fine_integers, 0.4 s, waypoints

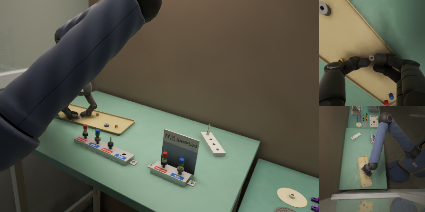R 671 -470 8, 1 -1 -100, -10 100 -1, 8, tips 0 -16 159, 15 14 160, -15 14 160. Base. Camera -394 -479 501, 88 -30 -37, -28 -95 9
67068,-46983,805,-1525,31320,-93,785,0,-1602,15877,1517,1444,15998,-1517,1420,15993,0,0,0

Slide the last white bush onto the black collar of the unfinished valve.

67062,-46980,812,-1525,31320,-90,446,0,-1478,15691,1517,1196,15907,-1517,1227,15888,4,-1,-2
